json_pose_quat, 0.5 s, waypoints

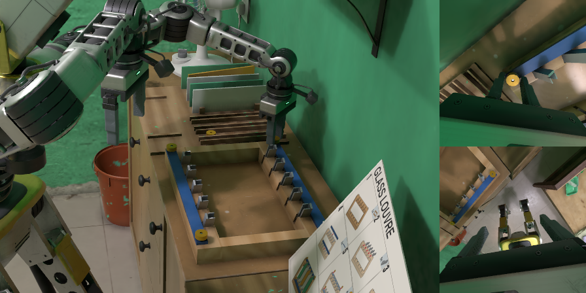R 278 -24 326, 0 0 -100, 0 -100 0, 110. L 469 489 69, 0 0 -100, -30 -96 0, 33. Base. Camera 742 -1078 941, -22 84 -50, 96 29 5
{"right": {"position": [0.278, -0.024, 0.326], "rotation": [0.000, 1.000, 0.000, 0.000], "gripper": 0.110}, "left": {"position": [0.469, 0.489, 0.069], "rotation": [0.000, 0.989, -0.149, -0.002], "gripper": 0.033}, "base": [0.000, 0.000, 0.000]}

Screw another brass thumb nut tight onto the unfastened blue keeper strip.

{"left": {"position": [0.469, 0.489, 0.068], "rotation": [-0.001, 0.814, -0.581, -0.002], "gripper": 0.000}}
